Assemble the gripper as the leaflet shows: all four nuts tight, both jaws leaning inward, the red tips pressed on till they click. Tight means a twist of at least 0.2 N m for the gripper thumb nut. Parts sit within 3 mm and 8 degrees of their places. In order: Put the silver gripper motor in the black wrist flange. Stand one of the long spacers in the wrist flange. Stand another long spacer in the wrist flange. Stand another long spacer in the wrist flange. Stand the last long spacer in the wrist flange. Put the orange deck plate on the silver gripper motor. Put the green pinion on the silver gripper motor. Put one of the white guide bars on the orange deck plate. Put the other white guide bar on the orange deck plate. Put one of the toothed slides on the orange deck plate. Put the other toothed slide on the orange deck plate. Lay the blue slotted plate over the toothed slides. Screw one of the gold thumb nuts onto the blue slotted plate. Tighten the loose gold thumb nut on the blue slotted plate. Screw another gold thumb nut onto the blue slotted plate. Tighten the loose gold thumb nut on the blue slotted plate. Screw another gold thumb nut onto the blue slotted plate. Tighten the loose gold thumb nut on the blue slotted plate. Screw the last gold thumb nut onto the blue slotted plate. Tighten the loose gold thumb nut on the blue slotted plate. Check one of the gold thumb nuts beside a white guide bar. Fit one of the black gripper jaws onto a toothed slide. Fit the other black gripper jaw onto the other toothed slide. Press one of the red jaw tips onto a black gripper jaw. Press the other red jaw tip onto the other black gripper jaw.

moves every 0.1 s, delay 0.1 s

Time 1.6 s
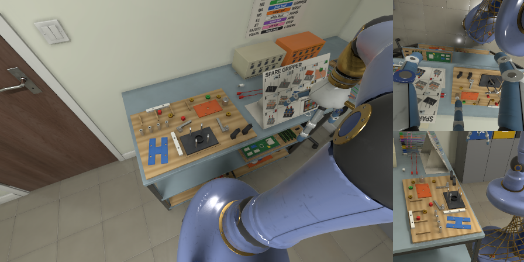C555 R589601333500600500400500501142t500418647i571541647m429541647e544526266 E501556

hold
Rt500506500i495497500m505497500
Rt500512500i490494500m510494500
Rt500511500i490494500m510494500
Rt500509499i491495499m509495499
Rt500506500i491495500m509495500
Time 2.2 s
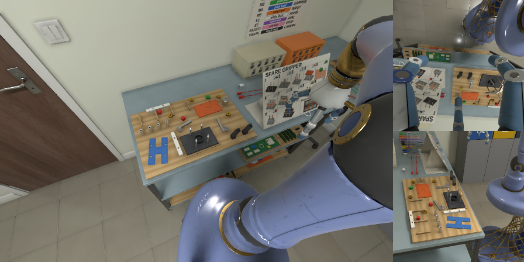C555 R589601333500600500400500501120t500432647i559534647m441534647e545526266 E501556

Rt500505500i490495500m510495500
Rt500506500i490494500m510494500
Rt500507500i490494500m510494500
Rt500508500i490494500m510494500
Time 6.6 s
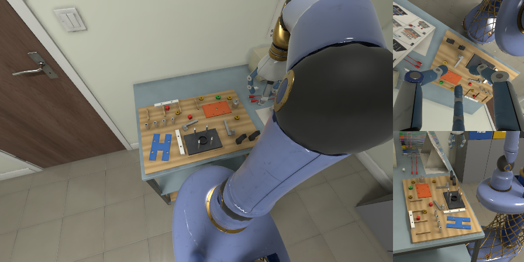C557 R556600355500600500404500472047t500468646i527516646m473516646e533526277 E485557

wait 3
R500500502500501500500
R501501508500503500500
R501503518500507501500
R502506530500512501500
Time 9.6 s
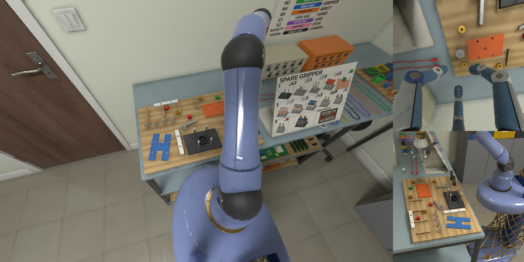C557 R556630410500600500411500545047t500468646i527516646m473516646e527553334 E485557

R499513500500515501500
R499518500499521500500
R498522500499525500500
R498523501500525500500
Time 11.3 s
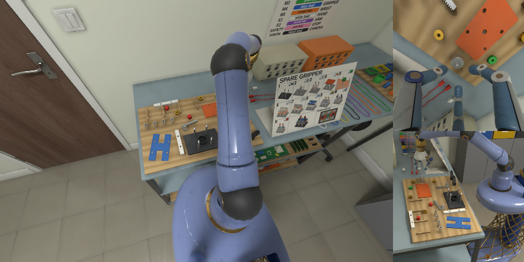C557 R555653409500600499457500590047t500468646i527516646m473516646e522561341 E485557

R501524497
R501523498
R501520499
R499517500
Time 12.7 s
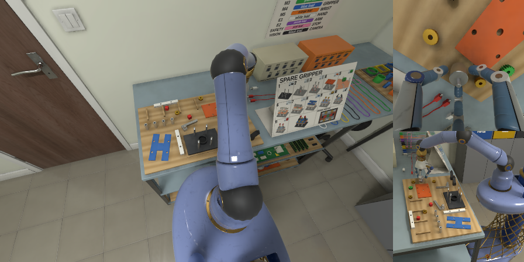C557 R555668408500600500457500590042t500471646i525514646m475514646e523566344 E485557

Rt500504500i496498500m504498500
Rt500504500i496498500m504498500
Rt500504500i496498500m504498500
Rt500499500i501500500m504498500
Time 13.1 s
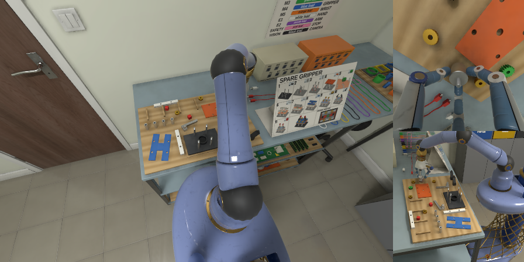C557 R555668408500600500457500590033t500475647i522513647m480512647e523566344 E485557

Rt500511496i486492494m513492494
Rt500522489i473484483m526485483
R500499500t500522489i472484483m526485483
R500496500
R500491500
R499483499
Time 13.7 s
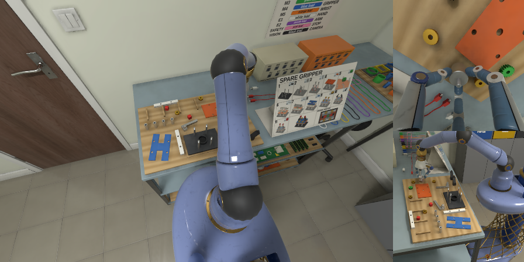C557 R555667408500600499457500590029t500477646i520511646m481511646e523566344 E485557

R498475497
R493468491t500523488i470483480m528483481e491482486
R487465483499501500500t500526486i467481476m531482477
R479464474499502500500t500529483i464480472m534480473
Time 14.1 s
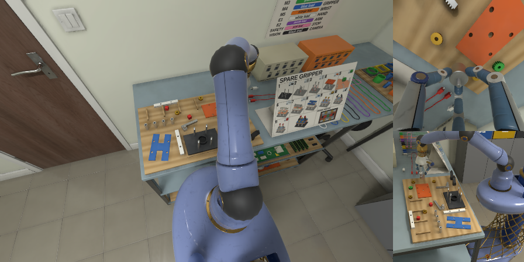C557 R553655406500600500457500590029t500477646i520511646m481511646e519557337 E485557

R472465466500503500500i464480473
R467470460500504500500t500528484
R463476455499504500500
R462486453499504500500
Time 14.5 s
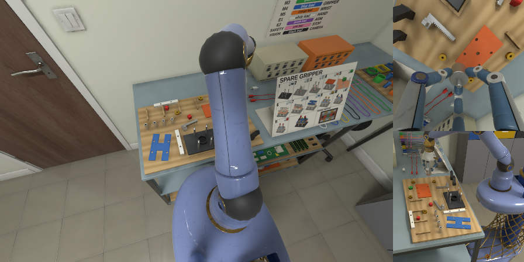C557 R541641390500600501462499592028t500478645i520512646m481511646e513542319 E485557

R461493452499504500500
R461497452499504500500e495480456
R462500454498504500500
R463505455498504500500
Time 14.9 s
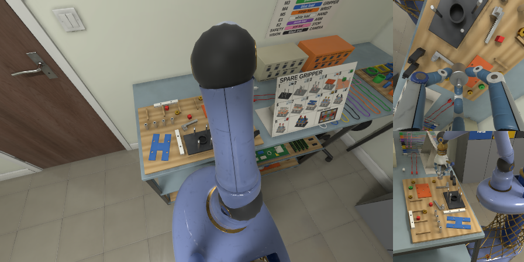C557 R524639370500600501467499595028t500478645i520512646m481511646e512532299 E485557

R466511458499503500500
R472518465499503500500
R480522475
R487523484
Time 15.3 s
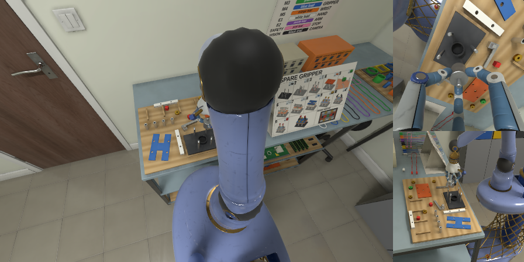C557 R511645353501600500472500596028t500478645i520512646m481511646e513529291 E485557

R493520492500501501500
R497513497
R500507499
R500503499
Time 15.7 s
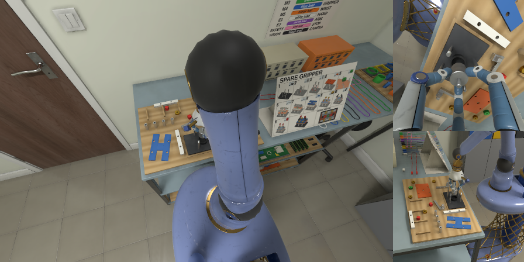C557 R508652350500600500473500596028t500478645i520512646m481511646e510531293 E485557

R500501500
hold
hold
hold
R500505499
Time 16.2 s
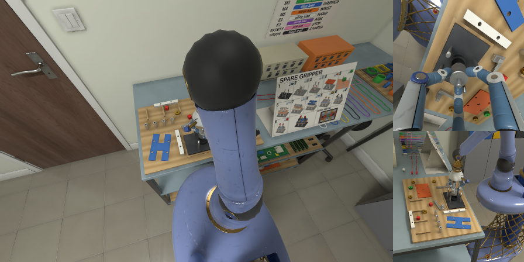C557 R508653350500600500473500596028t500478645i520512646m481511646e509531294 E485557

R501511499500500501500m535481474
R502514500
R502514499500500501500
R500511500
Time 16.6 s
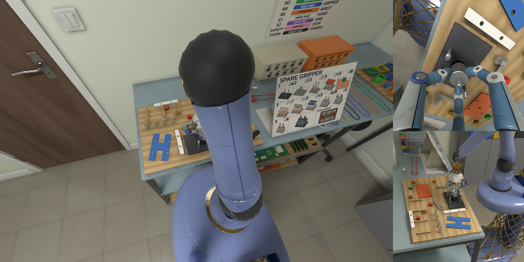C557 R509658349499600500473500596028t500478645i520512646m481511646e507533298 E485557

R500507500
R500507500
R500508500
R500507500
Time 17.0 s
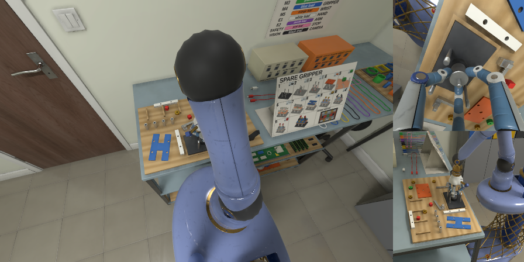C557 R509662349499600500473500596028t500478645i520512646m481511646e505535301 E485557

R500504500
R500502500
hold
hold
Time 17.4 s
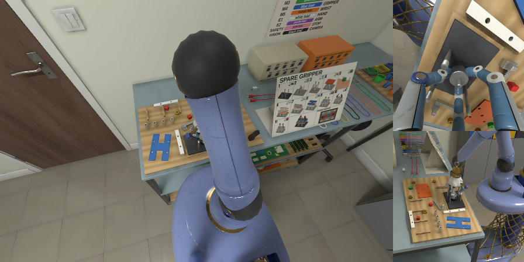C557 R509664349499600500473500596030t500477645i521512646m481512646e505535302 E485557

R500500500t500521489i471484481m528485482
Rt500508497i489494495m510494495
Rt500499500i500500501m500500501
Rt500499500i501500500m499500500
Rt500499500i501501500m499501500
Rt500498499i501501499m499501499
Rt500497500i503502500m497502500
Rt500497500i503502500m497502500
Rm497502500
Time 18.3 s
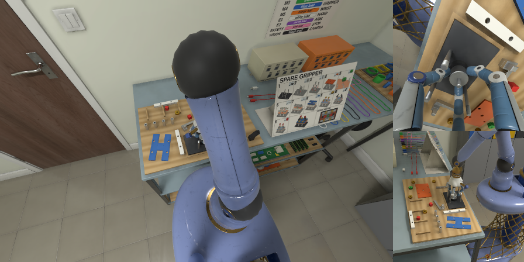C557 R509664349499600500473500596038t500473645i524514646m478513646e505535302 E485557

Rt500498501m497501500
Rt500498501
R500497500
R500492500
R500486500t500499500i501500500
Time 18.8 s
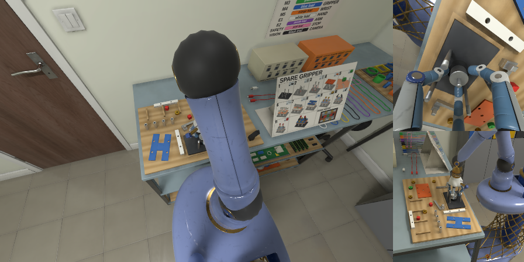C557 R509663349499600500473500596043t500470646i526515646m474515646e506534301 E485557

R500480500
R500475500
R500473500
R498478501
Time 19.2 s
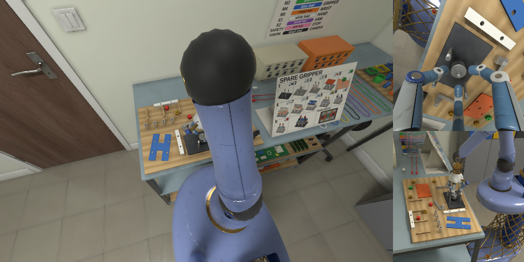C557 R509654349498600500473499596044t500470646i526515646m474515646e511530293 E485557

R495485503
R489492508499501499500e492502500
R482497513499503500500e482506506
R473499520500504500500
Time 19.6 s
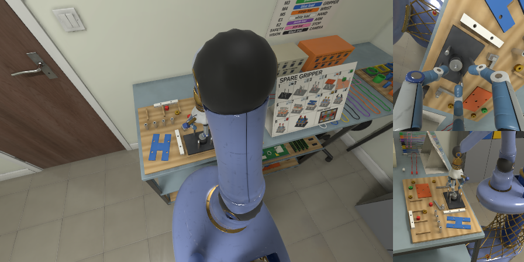C557 R505648352499600500474500597044t500470646i527515646m474515646e509531293 E485557

R467500525500504499500
R461501528500505499500
R457502531500505500500
R457505531501505500500
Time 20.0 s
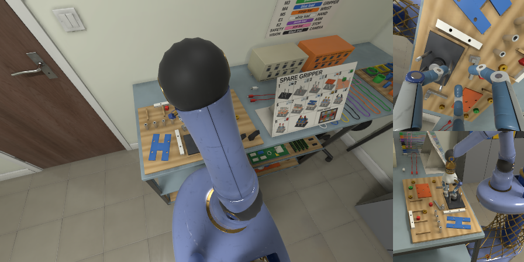C557 R490648363501600499481501598044t500470646i527515646m474515646e496538300 E485557

R460509529501505500500
R467513524501505501500
R474514519500504501500
R483510513
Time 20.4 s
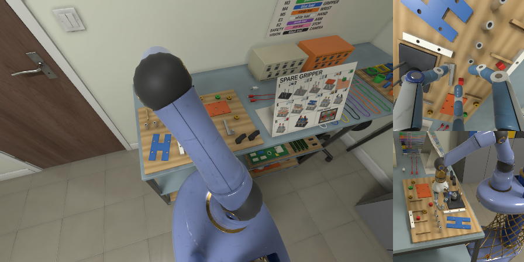C557 R474653374501600499489501599044t500470646i527515646m474515646e485548308 E485557

R491506508501501501500
R496503504
hold
hold
